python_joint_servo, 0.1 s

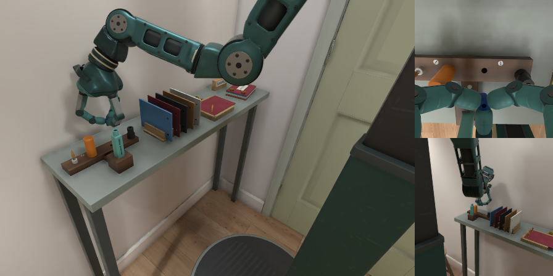R joints -32 17 87 24 -72 141, 442 274 88, 0 0 -100, -35 -94 0, 8, tips 0 -12 135, 11 6 135, -10 6 135. Torso joints 790. Base. Camera -99 470 412, 56 -61 -55, -70 -71 8
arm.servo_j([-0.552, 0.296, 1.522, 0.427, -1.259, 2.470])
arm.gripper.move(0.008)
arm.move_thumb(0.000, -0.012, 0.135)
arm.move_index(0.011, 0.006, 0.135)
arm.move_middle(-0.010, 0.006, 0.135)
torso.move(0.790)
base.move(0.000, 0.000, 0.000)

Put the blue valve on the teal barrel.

arm.servo_j([-0.597, 0.269, 1.724, 0.385, -1.407, 2.581])
arm.gripper.move(0.000)
arm.move_thumb(0.000, -0.008, 0.132)
arm.move_index(0.004, 0.003, 0.130)
arm.move_middle(-0.004, 0.002, 0.131)
